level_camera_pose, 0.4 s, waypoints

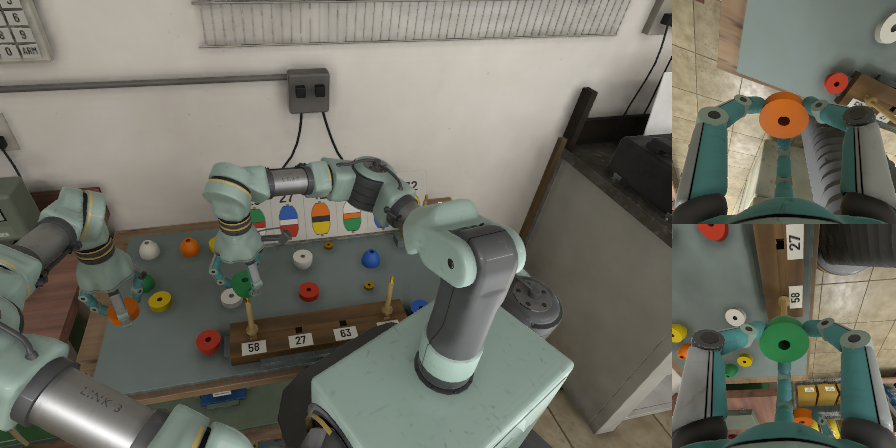R -171 654 603, 0 100 0, -38 0 -93, 48, tips 0 -32 146, 28 16 146, -27 16 146. L -399 663 530, 0 100 0, 45 0 89, 48, tips 0 32 146, 27 -16 146, -28 -16 146. Base. Camera 890, 2 63 77, 100 -3 0
R457664401500600500462500407048t500500500i500500500m500500500 L400666383500600500545500589048t500500500i500500500m500500500 B500500500

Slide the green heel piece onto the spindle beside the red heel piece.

R457678401500600500462500408033t500523491i470483484m528483486 L400666383500600500545500589033t500482493i475513489m525513489
